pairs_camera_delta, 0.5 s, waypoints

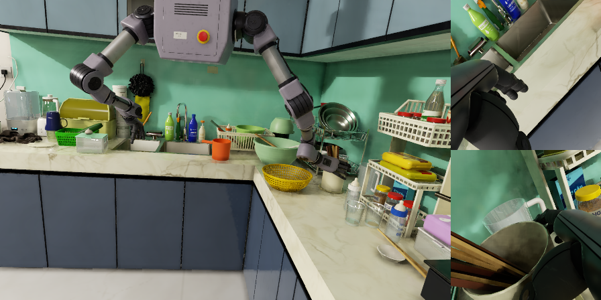R 563 84 1417, 44 33 84, 83 20 -52, 96, tips 15 -32 110, 28 127 110, 5 128 111, -18 127 107, -44 121 87. L -484 -58 1490, -8 96 26, -17 24 -96, 96, tips 15 12 123, 26 -105 124, 5 -106 125, -16 -106 122, -40 -102 103. Base. Camera 1349, 8 -96 -26

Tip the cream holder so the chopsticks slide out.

R: position x=+5 y=+0 z=+8 rotation rx=-0.1 ry=+0.1 rz=+0.1 thumb thumb_x=+0 thumb_y=-1 thumb_z=-1 index index_x=+0 index_y=-1 index_z=-1 middle middle_x=+0 middle_y=+0 middle_z=+0 ring ring_x=+0 ring_y=+0 ring_z=+0 little little_x=+0 little_y=+0 little_z=+0 | L: position x=+0 y=+0 z=+0 | base forward=+0 left=+0 turn_left=+0.0
